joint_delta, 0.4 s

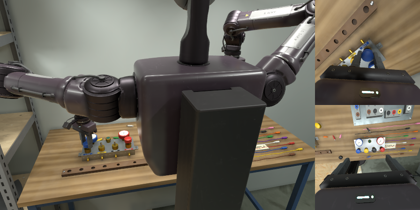R joints -13 133 25 117 -74 40 137, 403 -316 343, 0 0 -100, 0 -100 0, 110. L joints 101 66 -122 104 -67 -1 83, 431 343 80, 1 0 -100, 70 71 1, 35. Torso joints 774. Base. Camera -454 194 673, 89 -19 -42, -20 -98 1

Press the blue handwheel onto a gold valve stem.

R501502501498499503499500 L495500498498504499499489 T499 B500500500
